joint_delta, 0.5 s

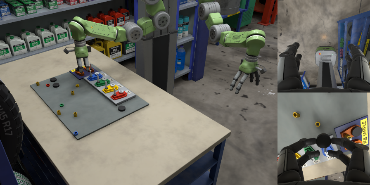R joints 97 -23 84 52 123 145 -142, 31 -595 97, 0 -2 -100, -97 23 0, 32, tips 18 -24 131, 18 24 131, -18 18 129, -18 -18 129. L joints -15 32 17 62 122 146 -133, 601 57 76, 0 0 -100, 0 -100 0, 126, tips 18 74 147, 18 -74 147, -18 -74 147, -18 74 147. Torso joints 747. Base. Camera 1335 -1005 826, -72 42 -55, 51 86 -1

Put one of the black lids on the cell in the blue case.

R517245570676497502456485t500502499i500496499m500503501r500497501 L499500500500500500501500 B500500500
